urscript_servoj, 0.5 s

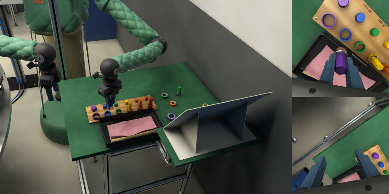R joints 86 15 -90 90 86 -89 -8, 776 136 1011, 0 0 -100, -99 12 0, 59. L joints 38 53 -38 108 64 -103 81, 723 390 912, 0 0 -100, -69 73 0, 20. Torso joints 725. Base. Camera 1693 437 1771, -76 10 -64, 7 99 7
servoj([1.5005, 0.2546, -1.5675, 1.5695, 1.4939, -1.5464, -0.1382]) # right
rq_move(117) # right
servoj([0.6707, 0.9284, -0.6681, 1.8845, 1.1167, -1.8032, 1.4187]) # left
rq_move(208) # left
set_torso([0.725])
set_base([0.000, 0.000, 0.0000])

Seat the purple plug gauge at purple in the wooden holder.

servoj([1.5010, 0.2534, -1.5676, 1.5693, 1.4937, -1.5467, -0.1372]) # right
servoj([0.6888, 0.8636, -0.7450, 1.9324, 1.0846, -1.8048, 1.5315]) # left
rq_move(231) # left
set_base([0.000, 0.000, 0.0003])
